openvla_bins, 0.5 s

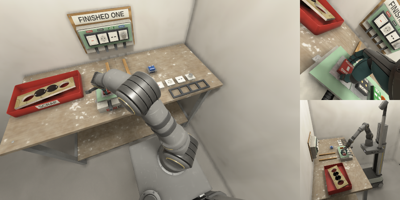R -274 -60 731, -2 57 82, -33 -78 53, 38, tips 13 12 104, 20 63 105, 6 63 104. Base. Camera 642, 0 -57 -82

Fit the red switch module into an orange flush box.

129 117 114 128 128 128 161 128 112 129 128 139 129 128 138 129 128 128 128
